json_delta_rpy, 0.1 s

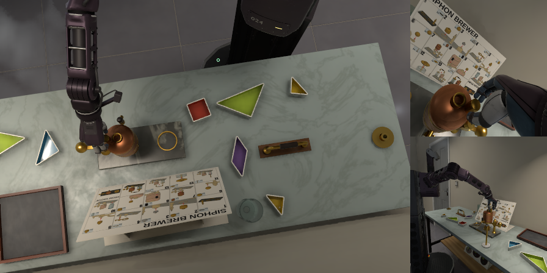R 569 -324 227, -1 0 -100, 94 33 -1, 28, tips 13 18 105, 19 59 106, 4 59 105, -8 33 52, -18 32 47. Base. Camera 632 10 1266, -16 -6 -98, -36 93 0

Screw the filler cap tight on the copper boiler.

{"arm": {"position": {"x": -0.1, "y": -0.4, "z": 0.3}, "rotation": {"roll": -0.3, "pitch": -0.1, "yaw": 7.7}, "grip": 0.34}}
